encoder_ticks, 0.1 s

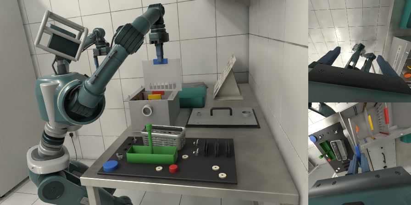R joints 145 31 -115 76 -47 108 -87, 437 -195 354, 0 0 -100, 78 62 0, 10. L joints 158 64 -119 106 -54 114 -108, 327 329 302, 0 0 -100, 49 -87 0, 110. Torso joints 264. Base. Camera -122 -1148 464, 45 85 -27, 87 -49 -10
3694,2397,743,2914,1512,3272,1061,10,3843,2772,690,3249,1439,3345,817,110,264,0,0,2048

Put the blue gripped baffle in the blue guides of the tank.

3676,2331,786,2908,1533,3256,1024,0,3843,2773,690,3250,1439,3345,817,110,264,0,0,2048
